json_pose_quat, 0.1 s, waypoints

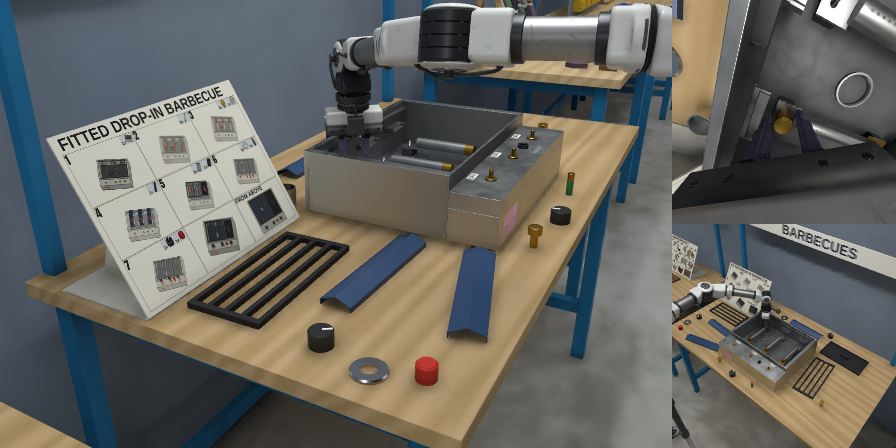R 876 -160 80, 0 0 -100, -81 -59 0, 32. Base. Camera 251 972 543, 46 -78 -42, -86 -50 -2
{"arm": {"position": [0.876, -0.160, 0.080], "rotation": [0.000, 0.892, -0.452, -0.002], "gripper": 0.032}, "base": [0.000, 0.000, 0.000]}

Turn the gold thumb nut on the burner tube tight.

{"arm": {"rotation": [0.001, 0.948, -0.318, -0.002]}}
